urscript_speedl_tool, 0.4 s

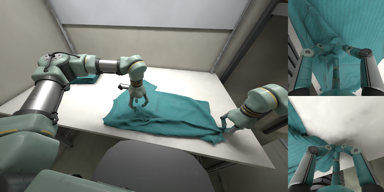R 430 475 237, 0 100 0, 33 0 -94, 0, tips 0 -11 144, 5 3 142, -5 5 142. L -36 430 371, 0 100 0, -33 0 94, 40, tips 0 28 147, 24 -14 146, -24 -14 146. Base. Camera 503, 0 70 72, 100 0 0

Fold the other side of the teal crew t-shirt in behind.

speedl(in_tool([0.000, 0.000, 0.000, 0.00, 0.00, 0.00]), a=5) # right
rq_move(210) # right
set_thumb([0.000, 0.000, 0.000]) # right
set_index([0.000, 0.000, 0.000]) # right
set_middle([0.000, 0.000, 0.000]) # right
speedl(in_tool([0.022, 0.038, 0.023, 0.00, 0.00, 0.00]), a=5) # left
rq_move(183) # left
set_thumb([0.000, 0.000, 0.000]) # left
set_index([0.000, 0.000, 0.000]) # left
set_middle([0.000, 0.000, 0.000]) # left
set_base([0.000, 0.000, 0.000])
